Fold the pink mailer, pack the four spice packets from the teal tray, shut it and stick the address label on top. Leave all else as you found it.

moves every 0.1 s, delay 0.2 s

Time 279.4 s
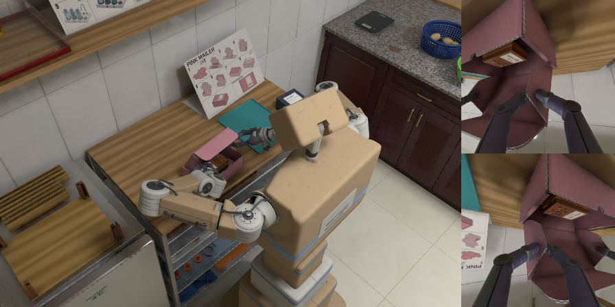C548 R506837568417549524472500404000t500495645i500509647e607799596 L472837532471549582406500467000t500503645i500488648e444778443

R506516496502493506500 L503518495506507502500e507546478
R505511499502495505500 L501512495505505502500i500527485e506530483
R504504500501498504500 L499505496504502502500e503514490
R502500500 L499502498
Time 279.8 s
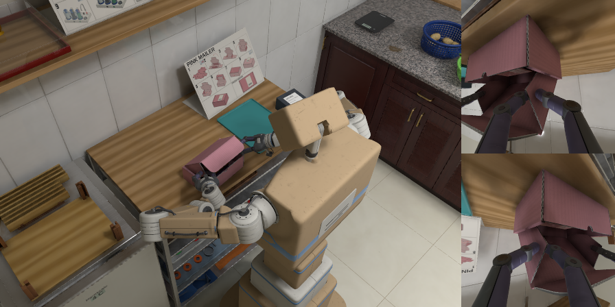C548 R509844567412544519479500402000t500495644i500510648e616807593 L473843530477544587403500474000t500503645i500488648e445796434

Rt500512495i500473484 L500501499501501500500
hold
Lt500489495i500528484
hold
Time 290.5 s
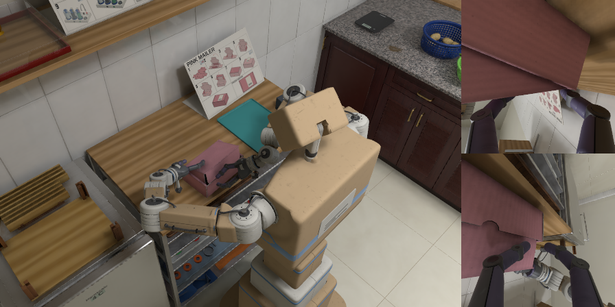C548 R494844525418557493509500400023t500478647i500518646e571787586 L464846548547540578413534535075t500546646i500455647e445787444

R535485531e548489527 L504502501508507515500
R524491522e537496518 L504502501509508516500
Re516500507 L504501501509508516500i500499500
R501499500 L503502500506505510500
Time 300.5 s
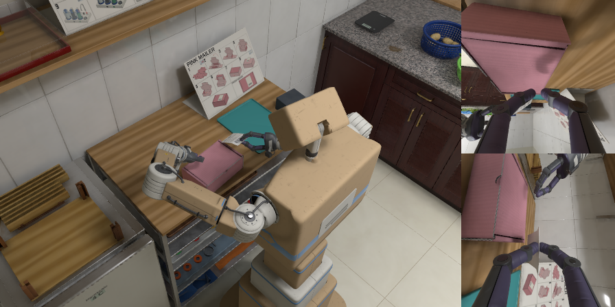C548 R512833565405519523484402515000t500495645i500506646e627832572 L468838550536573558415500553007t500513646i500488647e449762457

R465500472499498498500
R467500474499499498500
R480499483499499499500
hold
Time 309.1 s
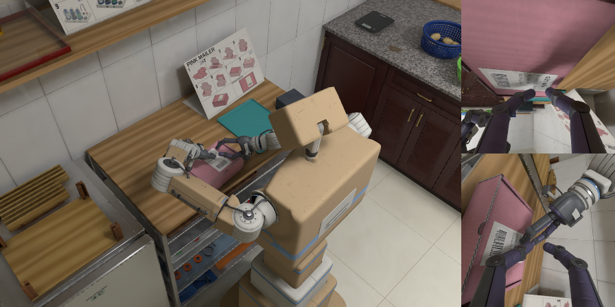C548 R491833554409541507460410515016t500484646i500516646e600821583 L478844556536573558415500553016t500521649i500488646e451766461

R494503513505487487500 L493505469
R494503513505488488500 L499501488
R497501509503492491500 L501499498
L501499500
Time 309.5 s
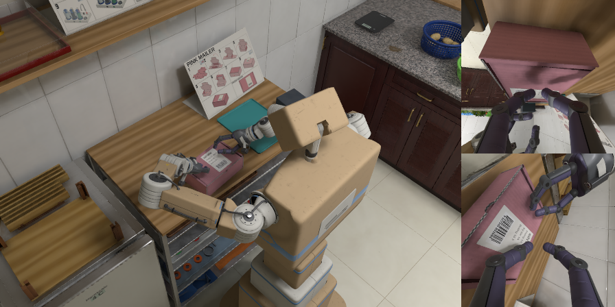C548 R488835560419558494442419497016t500484646i500516646e593809589 L473845541536573558415500553008t500513646i500488646e446766450

R501499499501499499500
hold
R501499499
hold
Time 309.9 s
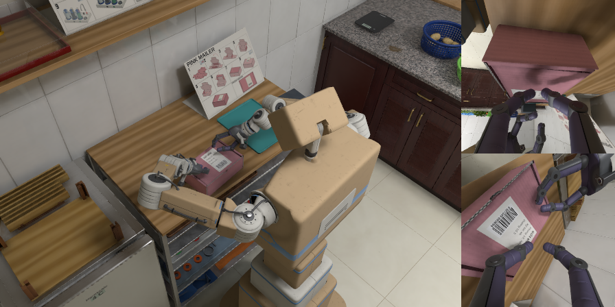C548 R488836561422562492439421494016t500484646i500516646e591807589 L473845541536573558415500553008t500513646i500488646e446766450

hold
hold
hold
L502499500
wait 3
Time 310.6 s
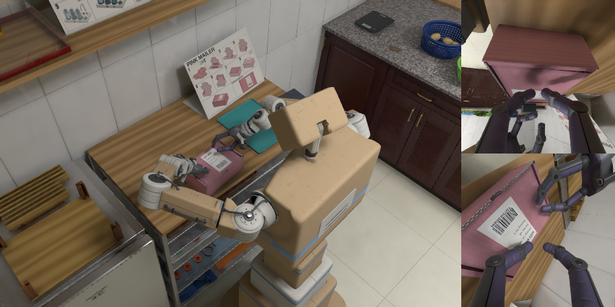C548 R488836561422562492439421494016t500484646i500516646e591807589 L474845541536573558415500553008t500513646i500488646e446766451

R493505501 L502503499
R485512503 L502507500
R481515504 L501509500
R482514504 L501507499
R489512502 L502507498
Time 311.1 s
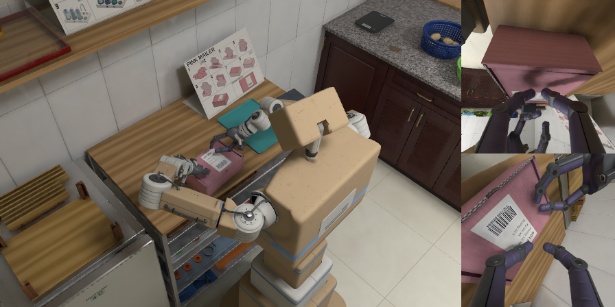C548 R484839562422562492438421494016t500484646i500516646e588809587 L474848541536573558415500553008t500513646i500488646e446767451

R497510500 L502509498
R502509499
R503508498 L503509497
R507506494500499500500 Lt500502502
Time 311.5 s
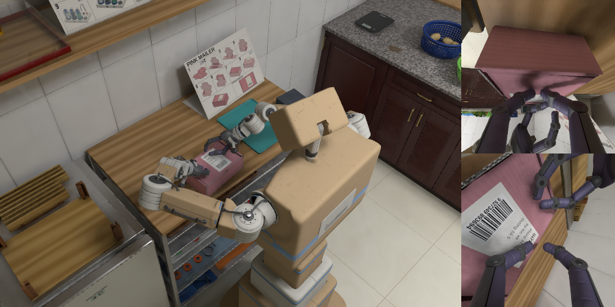C548 R480845562422562492439421494016t500484646i500516646e587811585 L474848542536572559415499553006t500511645i500488646e446768451

R511505489500499500500t500496501 Lt500503502
R513504488t500494502 Lt500501500i500503499
R513504488t500492503 Lt500497499i500508497
R511504491t500490503
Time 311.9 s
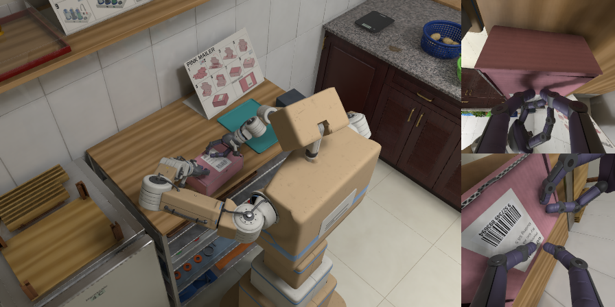C548 R483847560421561492439421493010t500489644i500516646e590813585 L474848542536572559415499553006t500511645i500488646e446768451

R508504493t500489503 Lt500494498i500510496
R510503491t500487504 L503508496t500496499i500506498
R513502487t500486504 Lt500504503i500493503
R516501485t500485504
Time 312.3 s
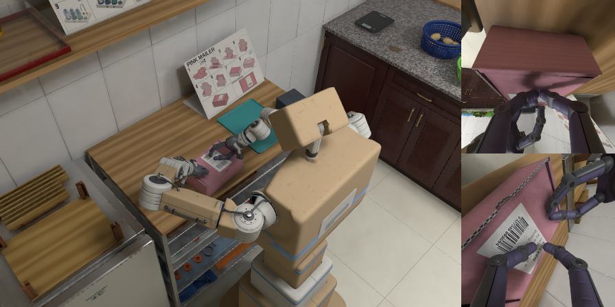C548 R486847557421561492439421493010t500490644i500516646e591814585 L473848542536572559415498553000t500509643i500495643e446768451

R515501484t500485504 Lt500505504
R510501480t500485504 Lt500505503
R502501479t500485504 Lt500505503i500497501
R492502486t500486504
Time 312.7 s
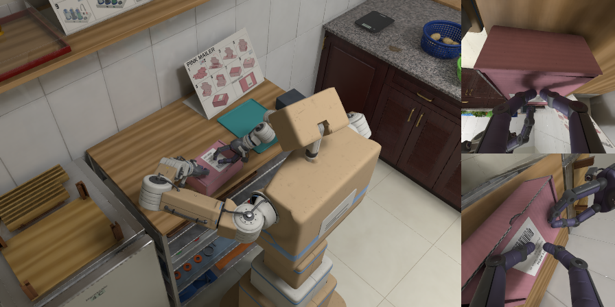C548 R491846551421561492439421493014t500486645i500516646e593816584 L474848542536572559415499553004t500511645i500489646e446768451

R482502498e485497496 Lt500506504
R477502511
R476502519t500487504 Lt500506503
R476502523 Li500501500
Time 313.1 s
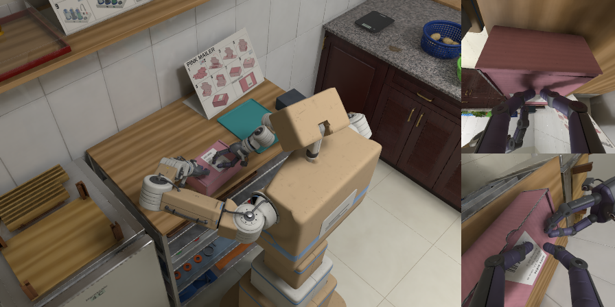C548 R486846548422561492439421493016t500483646i500516646e587815583 L474848542536572559415498553007t500511646i500488647e446768451

R478502525
R483502525 Lt500506503
R490503526 Lt500507503
R503504526
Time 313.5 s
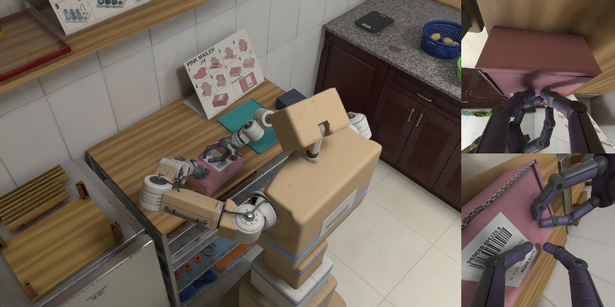C548 R477845556422562491439421494016t500483646i500516646e583812583 L474848542536572559415498553007t500511646i500488647e446768451

R517504525
R525504518
R527504508 Lt500508503
R527504495
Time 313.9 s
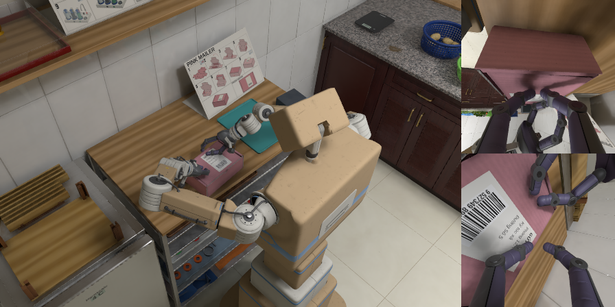C548 R479845566421561492439421494016t500484646i500516646e588811586 L474848542536572559415499553006t500511646i500488647e446768451

R527504484e519505503
R526504478e516505502 Lt500509503
R526505476
R525505476
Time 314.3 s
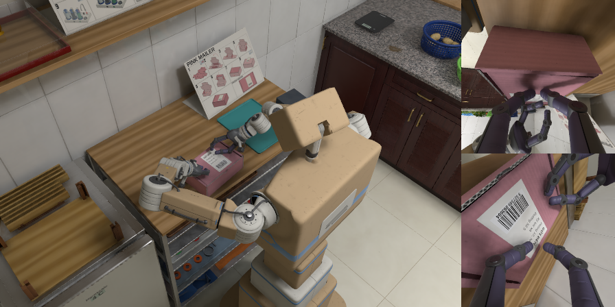C548 R490845562421561492439421493016t500483646i500516646e596812588 L474848542536572559415499553007t500512646i500488647e446768451

R523503478
R517496485t500488502
R508487493 L502507498
R503476498t500492501 L502494498e499500498
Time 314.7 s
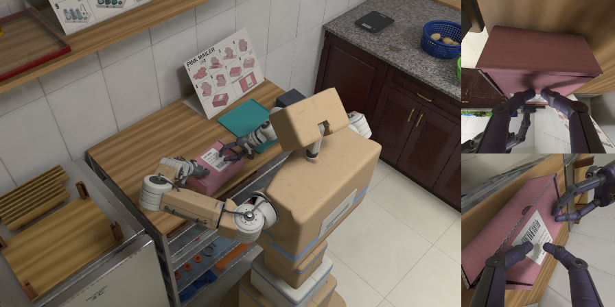C548 R498845554421561492439421493017t500482647i500516646e600814588 L474848542536572559415499553007t500512646i500488647e446768451

R501469499t500502500 L502481498e499492495
R501477499t500509498 L501480500t500504502
Rt500510498 L502489498t500495499
Lt500493498
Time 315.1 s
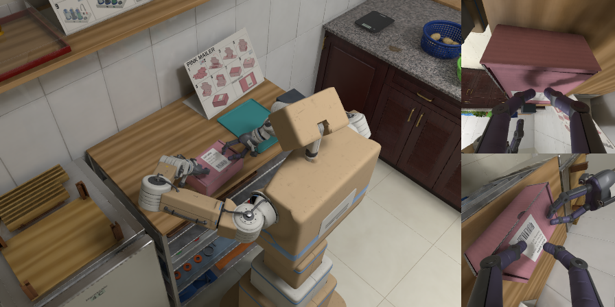C548 R498836554422561492439421493023t500477648i500516646e596807591 L474843542536573558415500553015t500520649i500488647e446766450

R501498499 L501498499
R503497502t500495500i500507500 L499496498t500502498i500495500
R513488515500498500500t500482500i500519500 L495486486t500516499i500483500
R524479530500495500500t500480500i500521500 L490475473500499500500t500525500i500474500
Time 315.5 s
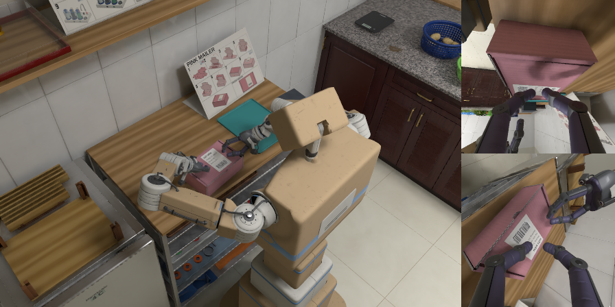C548 R499835554422562492439421493017t500483646i500516646e596807591 L474843541536573558415500553009t500514647i500488647e446765449

R531473538500494500500 L487469467i500479500
R531474538500494500500 L487469467
R530473539500494500500 L485469467
R528475537500494500500 L486471469
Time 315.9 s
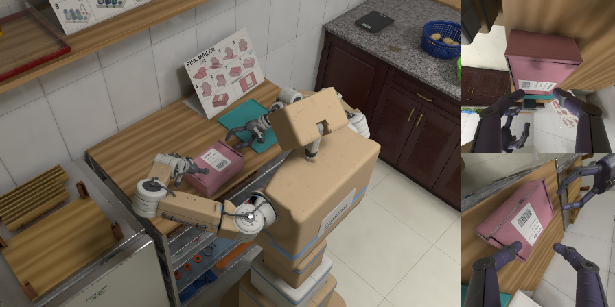C548 R510826568422562486439421489058t500462646i500537646e612798597 L469831529535573558415500552057t500538647i500464647e444759434

R519483524500496500500 L491480479e502491479
L498492492500500500500e502493495
Le501497503
R500500499 L500500499
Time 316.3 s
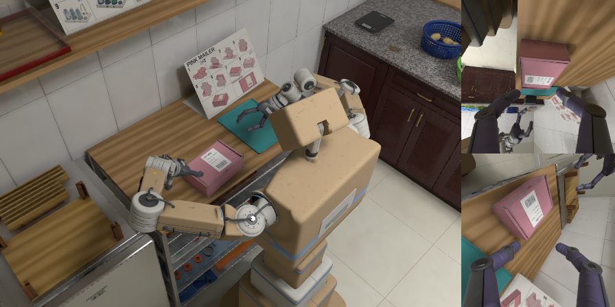C548 R518819578423561482440421486059t500462646i500538646e622793598 L465823521535573558415500552060t500539647i500462647e445755425

hold
hold
hold
R501500498
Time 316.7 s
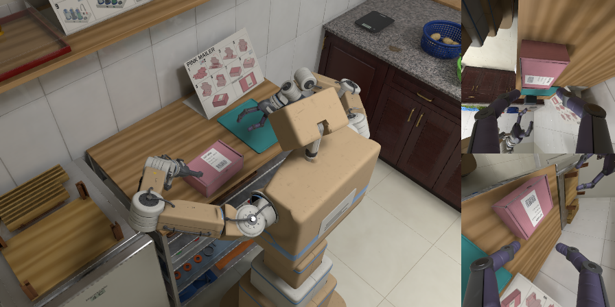C548 R518819578423562482440421486059t500462646i500538646e622793598 L465823521536573558415500552060t500539647i500462647e445755425

hold
hold
hold
L501499498
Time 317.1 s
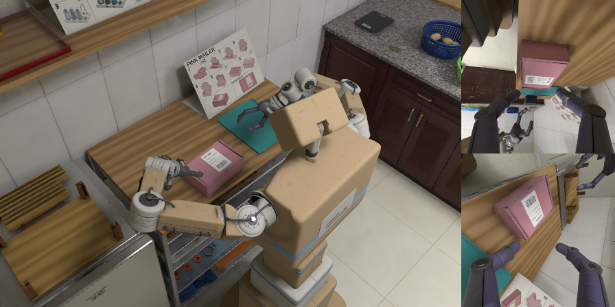C548 R518819578423562482440421486059t500462646i500538646e622793598 L465823521536573558415500552060t500539647i500462647e445755425

hold
hold
hold
hold
hold
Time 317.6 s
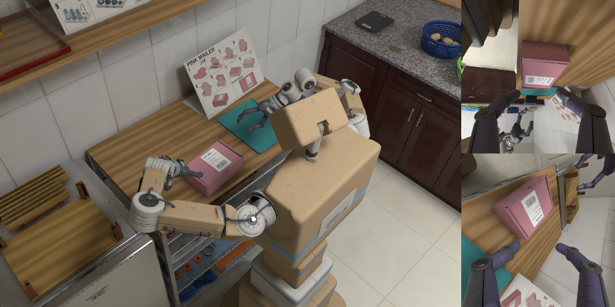C548 R518819578423562482440421486059t500462646i500538646e622793598 L465823520536573558415500552060t500539647i500462647e445755424

hold
hold
hold
hold
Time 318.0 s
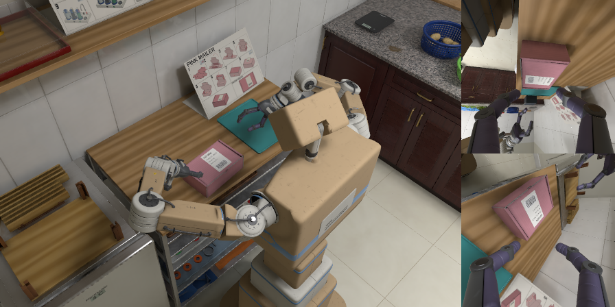C548 R518819578423562482440421486059t500462646i500538646e622793598 L465823520536573558415500552060t500539647i500462647e445755424

hold
hold
hold
hold
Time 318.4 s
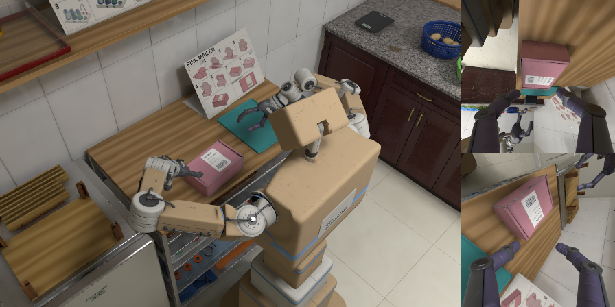C548 R518819578423562482440421486059t500462646i500538646e622793598 L465823520536573558415500552060t500539647i500462647e445755424

done
